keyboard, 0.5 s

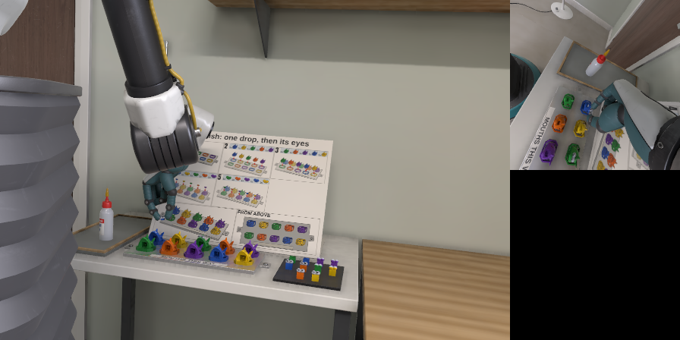R -196 257 1049, 17 97 -16, -90 22 38, 5, tips 15 32 124, 16 61 125, 7 44 71, -10 40 63, -21 39 57. Base. Camera 336, 1 13 99, 100 -6 0

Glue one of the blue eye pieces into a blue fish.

> a15 f21 w3 i4 q11 j2 x3
